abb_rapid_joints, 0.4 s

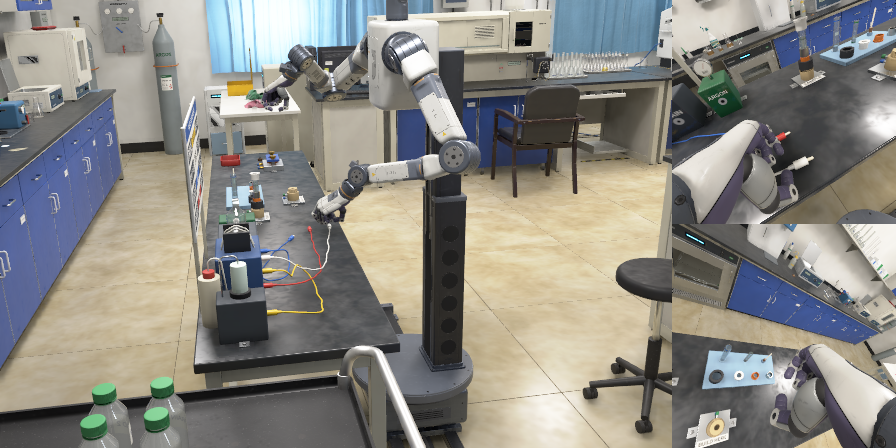R joints 31 54 -30 138 32 -115 78, 436 -288 334, 0 0 -100, 84 -55 0, 12, tips 17 28 107, 18 66 108, 6 44 74, -10 40 66, -21 39 60. L joints -24 33 -29 116 6 -37 43, 309 119 26, -4 -35 -94, -99 11 0, 13, tips 17 -28 107, 17 -67 108, 6 -44 74, -10 -40 66, -22 -39 60. Torso joints 908. Base. Camera 584 2206 725, -13 -94 -32, -99 15 -3
T_ROB_R: MoveAbsJ [31.3,53.6,-29.5,138.4,32.2,-114.8,77.8], vmax, fine, tool0;
T_ROB_R: g_MoveTo 12.4;
T_ROB_R: Set_thumb [17.0,27.6,106.5];
T_ROB_R: Set_index [17.7,66.4,107.8];
T_ROB_R: Set_middle [6.1,43.5,74.2];
T_ROB_R: Set_ring [-9.7,40.2,65.9];
T_ROB_R: Set_little [-21.3,39.1,59.7];
T_ROB_L: MoveAbsJ [-23.9,32.7,-29.4,116.1,5.9,-37.5,43.1], vmax, fine, tool0;
T_ROB_L: g_MoveTo 12.5;
T_ROB_L: Set_thumb [17.3,-27.5,106.6];
T_ROB_L: Set_index [17.3,-66.6,107.8];
T_ROB_L: Set_middle [6.0,-43.5,74.5];
T_ROB_L: Set_ring [-9.9,-40.5,66.2];
T_ROB_L: Set_little [-21.6,-39.2,59.7];
Set_torso [908.0];
Set_base [0.0,0.0,0.0];

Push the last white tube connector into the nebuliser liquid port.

T_ROB_R: MoveAbsJ [31.4,53.4,-29.7,138.4,32.1,-115.0,77.8], vmax, fine, tool0;
T_ROB_R: Set_thumb [17.1,27.5,106.5];
T_ROB_R: Set_index [17.7,66.4,107.9];
T_ROB_R: Set_middle [6.5,43.8,74.3];
T_ROB_R: Set_ring [-9.8,40.3,65.3];
T_ROB_R: Set_little [-21.0,39.1,59.5];
T_ROB_L: MoveAbsJ [-22.8,28.4,-30.8,110.3,3.6,-34.7,42.6], vmax, fine, tool0;
T_ROB_L: g_MoveTo 12.4;
T_ROB_L: Set_thumb [17.4,-27.1,106.9];
T_ROB_L: Set_index [17.9,-67.0,107.9];
T_ROB_L: Set_middle [6.2,-43.9,74.3];
T_ROB_L: Set_little [-21.4,-39.2,59.7];
